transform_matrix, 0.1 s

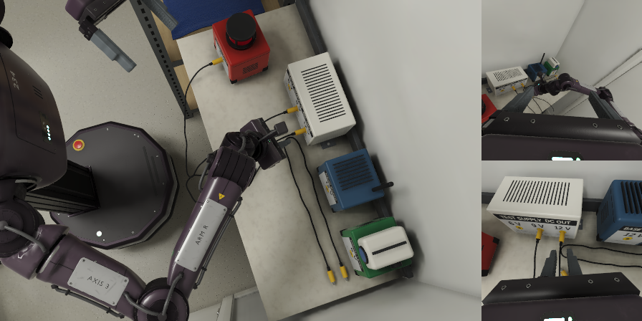R 624 -150 84, 62 15 -77, 24 -97 0, 19. L 402 -8 459, 48 -77 -42, -67 -63 39, 110. Camera 456 -347 1082, 5 17 -98, 96 -28 0
right matrix: 0.745 0.239 0.622 0.624 0.186 -0.971 0.150 -0.150 0.640 0.004 -0.768 0.084; gripper: 0.019
left matrix: 0.565 -0.669 0.483 0.402 -0.088 -0.631 -0.770 -0.008 0.820 0.393 -0.416 0.459; gripper: 0.110

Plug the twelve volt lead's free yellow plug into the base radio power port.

right matrix: 0.717 0.395 0.574 0.594 0.309 -0.918 0.246 -0.166 0.625 0.001 -0.781 0.082
left matrix: 0.565 -0.668 0.484 0.402 -0.088 -0.632 -0.770 -0.009 0.820 0.393 -0.416 0.459
